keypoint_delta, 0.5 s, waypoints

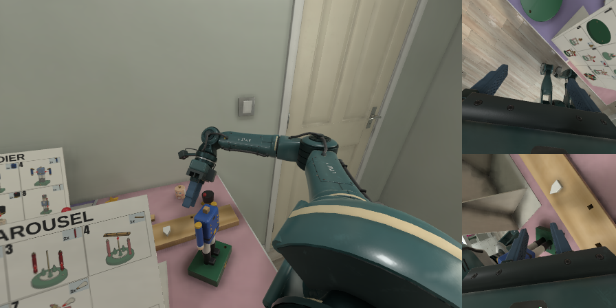R -122 346 404, -31 76 -57, 6 62 78, 42. L -504 125 -85, 0 100 0, 62 0 78, 110. Base. Head -52 25. Camera 482, 0 42 91, 100 0 0

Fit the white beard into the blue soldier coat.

R434502478509543541574519528 L500500500
